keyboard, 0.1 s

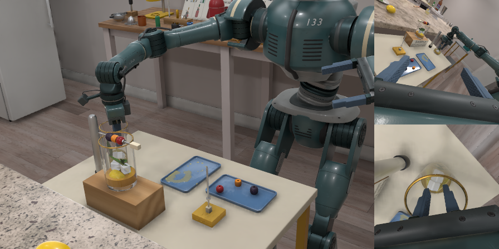R -241 613 1186, 0 100 0, -27 0 96, 27. L 331 416 1026, -98 20 9, 1 -37 93, 110. Base. Camera 695, -2 44 90, 100 6 0

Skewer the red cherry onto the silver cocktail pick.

-
